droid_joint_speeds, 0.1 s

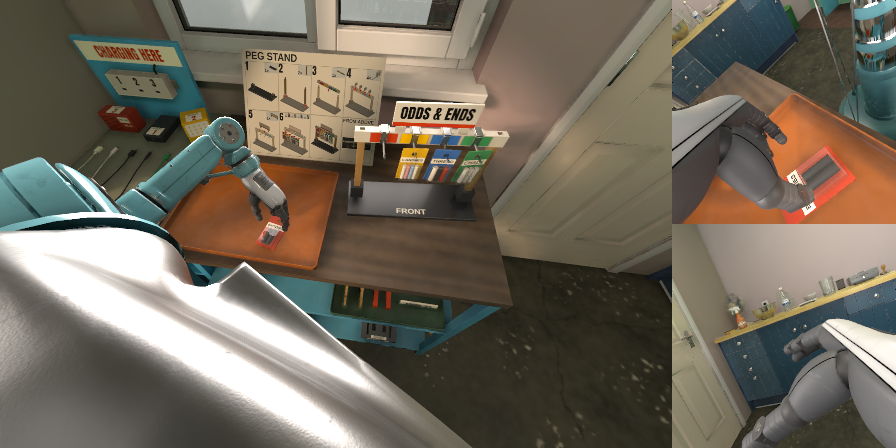R joints -53 13 28 109 40 23 62, 232 -493 100, 93 16 -34, 25 -93 25, 96, tips 15 -12 123, 21 106 124, 4 106 125. L joints -3 45 14 94 83 -97 -75, 307 405 62, -16 -2 -99, -24 97 2, 39, tips 15 -10 124, 15 -84 126, 6 -44 74. Torso joints 358. Base. Head 38 55. Camera 108 44 603, 45 35 -82, 62 -79 0

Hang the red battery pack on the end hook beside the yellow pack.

[0.00, 0.00, 0.00, 0.00, 0.00, 0.00, 0.00, 0.00, 0.000, 0.000, 0.000, 0.000, 0.000, 0.000, 0.000, 0.000, 0.000, 0.09, -0.01, -0.03, -0.36, 0.10, -0.08, 0.04, 0.59, 0.000, 0.000, 0.000, 0.000, 0.000, 0.000, 0.000, 0.000, 0.000, 0.000, 0.000, 0.000, 0.00, 0.00, 0.00]
